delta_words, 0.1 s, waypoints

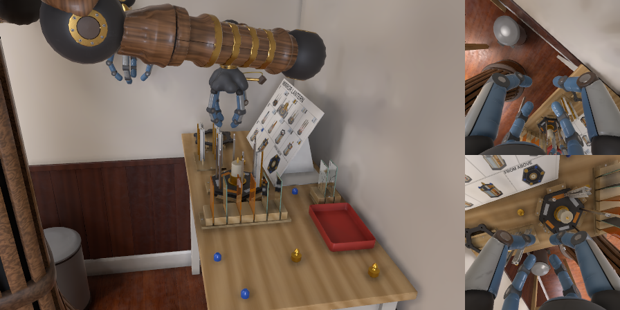R -4 478 1248, 0 100 0, -77 0 -64, 48, tips 0 -33 179, 33 0 179, 0 34 179, -34 0 179. L -369 394 1458, 1 100 0, -4 0 100, 66, tips 0 43 179, 42 0 179, 0 -42 179, -42 0 179. Camera 694, 1 44 90, 100 -3 0

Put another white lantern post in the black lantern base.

R left 84 down 14 away 79 ccw 12 open 1t500500500i500500499m500500500r500500500 L near 1 tipaway 0 open 1t500500500i500500500m500500500r500500500
